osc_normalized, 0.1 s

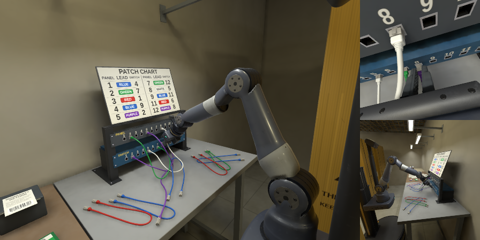R 683 -44 946, 69 0 -72, 0 -100 0, 10. Base. Camera -25 585 1298, 66 -71 -22, -74 -68 -3

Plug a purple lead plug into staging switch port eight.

[0.016, 0.000, 0.001, 0.000, 0.000, 0.000, 1.00, 0.000, 0.000, 0.000]
